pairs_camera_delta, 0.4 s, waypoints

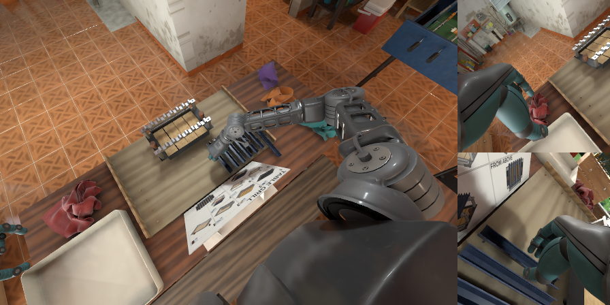R -46 9 815, 0 20 98, -78 61 -13, 26, tips 15 26 124, 24 68 125, 6 67 125, -10 40 66. L -445 205 354, 0 37 93, 48 82 -33, 40, tips 15 -9 124, 15 -84 125, 7 -43 74, -10 -40 66. Base. Head -50 68. Camera 1660, 0 -37 -93

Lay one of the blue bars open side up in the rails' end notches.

R: position x=-3 y=+12 z=+21 rotation rx=+0.0 ry=+0.1 rz=+0.0 grip=+1 thumb thumb_x=+0 thumb_y=+0 thumb_z=+0 index index_x=+0 index_y=+0 index_z=+0 middle middle_x=+0 middle_y=-1 middle_z=+0 ring ring_x=+0 ring_y=+0 ring_z=+0 | L: position x=+0 y=+0 z=+0 grip=-1 thumb thumb_x=+0 thumb_y=+0 thumb_z=+0 index index_x=-1 index_y=+0 index_z=+0 middle middle_x=+0 middle_y=+0 middle_z=+0 ring ring_x=+0 ring_y=+0 ring_z=-1 | base forward=+0 left=+0 turn_left=+0.0
